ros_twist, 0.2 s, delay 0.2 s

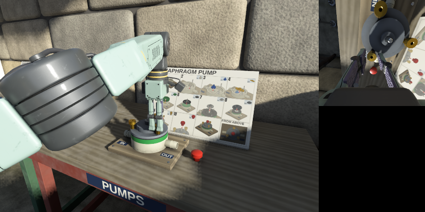R 796 -164 125, 0 0 -100, 98 21 0, 33. Base. Camera 322 -442 372, 82 47 -33, 49 -87 -1

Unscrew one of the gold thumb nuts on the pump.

twist: {linear: {x: -0.001, y: 0.002, z: 0.000}, angular: {x: 0.00, y: 0.00, z: -2.24}}
gripper: {position: 0.033}
cmd_vel: {linear: {x: 0.000, y: 0.000}, angular: {z: 0.00}}
